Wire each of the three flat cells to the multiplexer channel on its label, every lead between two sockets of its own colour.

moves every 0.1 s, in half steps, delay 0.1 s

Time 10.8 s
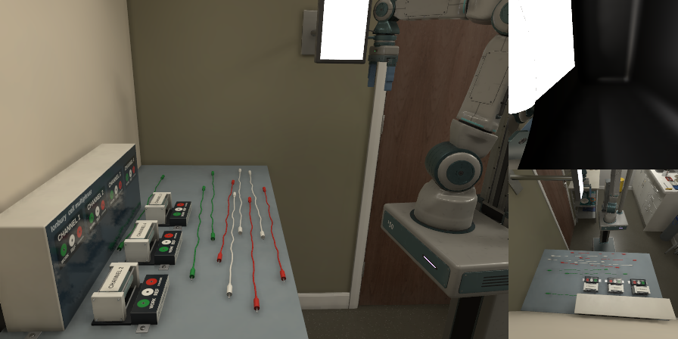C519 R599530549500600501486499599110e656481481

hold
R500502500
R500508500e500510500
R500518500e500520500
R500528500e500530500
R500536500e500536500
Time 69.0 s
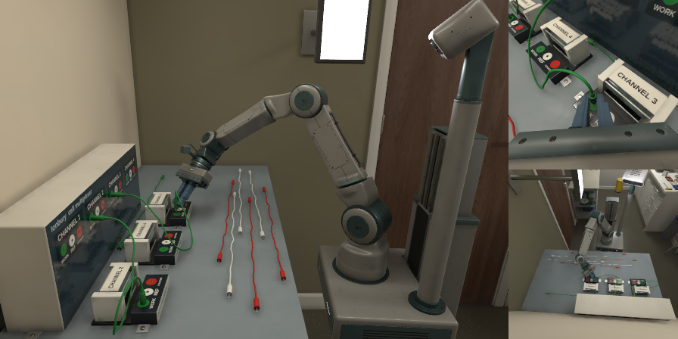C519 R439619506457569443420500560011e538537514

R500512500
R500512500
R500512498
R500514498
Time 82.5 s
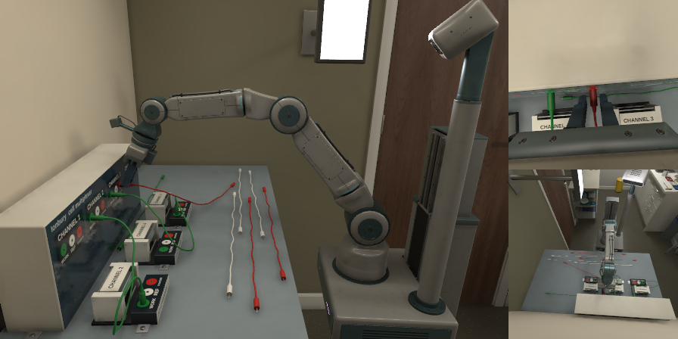C519 R408595487458591499496499600021e522542488

R569460532503480480500
R577470543503476476500
R578480551505474474500
R578488557507472472500
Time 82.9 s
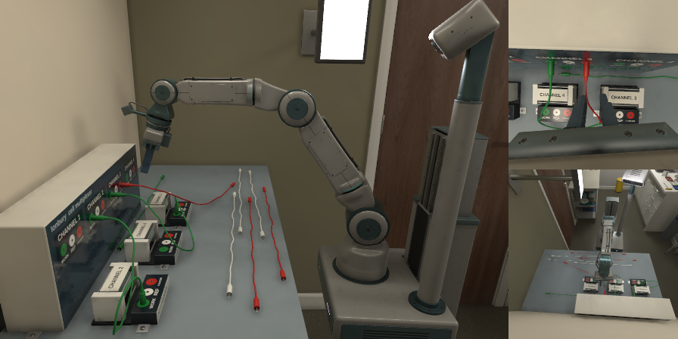C519 R422585493471596495481499598021e528538492

R578496561507472472500
R574506566509474474500
R568514570511474476500
R560520572513472476500
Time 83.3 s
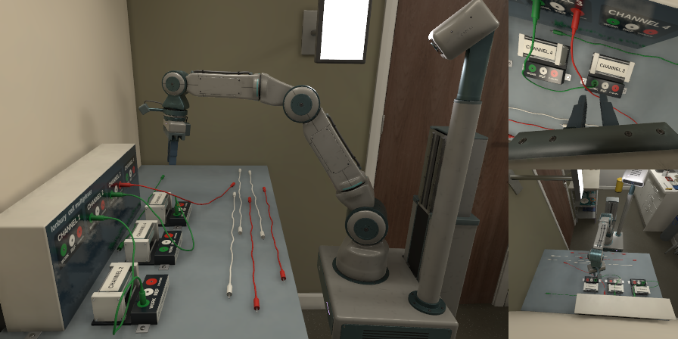C519 R439584506491600497462500592021e532536496

R551530578513472476500
R543540581513474476500
R535546579515474477500
R525548577517474479500
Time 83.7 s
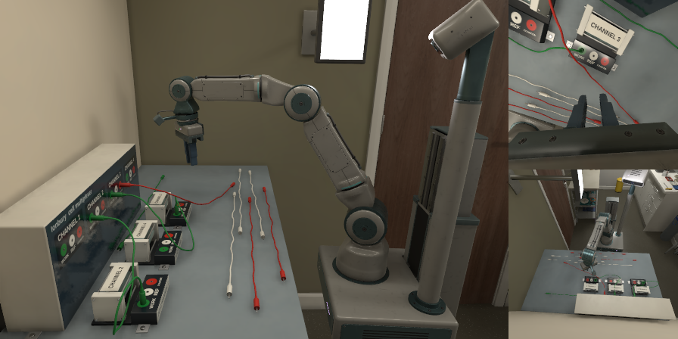C519 R451590522508600506443500582021e532536500

R523552577519474479500
R523552579519474479500
R527548579519474481500
R529544581521472483500
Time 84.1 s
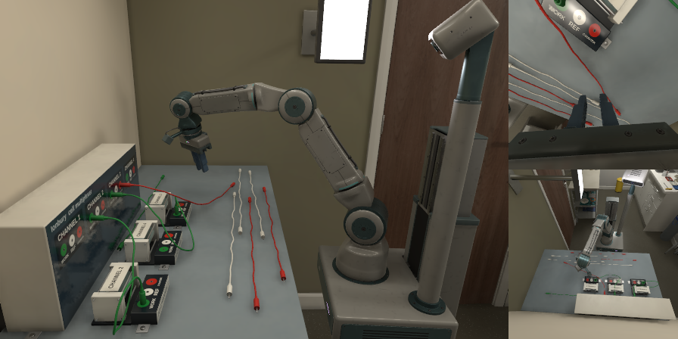C519 R456601539521596521428500570021e529539503

R533538581522472485500
R537534581522474485500
R543532581524474485500
R545530579524474487500
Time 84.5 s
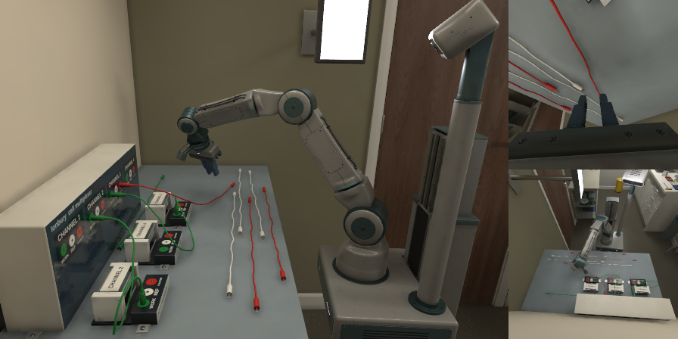C519 R462609554525589538417500555021e530539505

R542530575524474489500
R536534571524474491500
R526538557522478493500
R515538540516484495500
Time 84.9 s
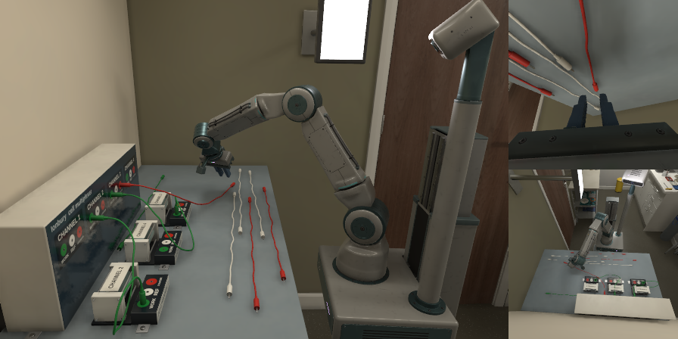C519 R472617573523577560407500536021e533537505

R507528522510488496500
R502512508
hold
hold
